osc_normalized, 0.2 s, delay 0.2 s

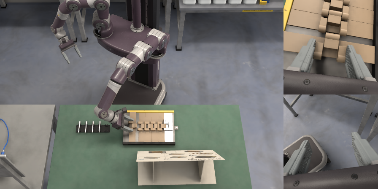R 270 -307 32, 37 67 -64, 88 -48 0, 77. L 547 249 41, -29 61 -74, 91 42 0, 57. Base. Camera 1252 697 1775, -46 -24 -86, -43 90 -2

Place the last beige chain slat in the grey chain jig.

[-0.002, 0.000, 0.000, 0.000, 0.000, 0.000, -0.63, 0.000, 0.001, -0.022, 0.000, 0.000, 0.000, 0.05, 0.000, 0.000, 0.000]
